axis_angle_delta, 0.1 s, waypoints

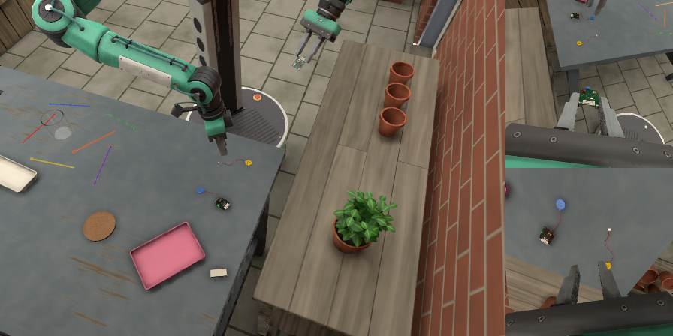R 540 -397 118, 24 2 -97, -87 46 -20, 28. L 459 -36 214, 12 -69 -71, -98 -17 0, 29. Camera 1060 -678 902, -44 33 -84, 59 80 0

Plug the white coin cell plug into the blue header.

right position: -1.8 0.2 0.2; rotation: 0.32 0.59 -0.75 10.7
left position: 0.0 0.1 0.0; rotation: -0.11 -0.94 0.33 0.1; gripper: 1.9
